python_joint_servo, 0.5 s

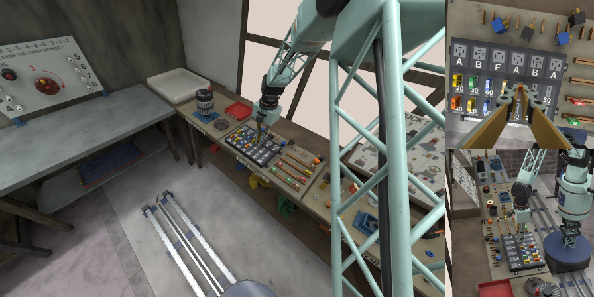R joints -43 46 93 0 41 44, 642 576 63, 0 0 -100, 0 -100 0, 7. Torso joints 155. Base. Camera 35 266 711, 47 48 -74, 71 -70 0
arm.servo_j([-0.756, 0.806, 1.624, -0.002, 0.715, 0.759])
arm.gripper.move(0.007)
torso.move(0.155)
base.move(0.000, 0.000, 0.000)

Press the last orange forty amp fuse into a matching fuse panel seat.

arm.servo_j([-0.756, 0.827, 1.625, -0.003, 0.694, 0.760])
arm.gripper.move(0.000)
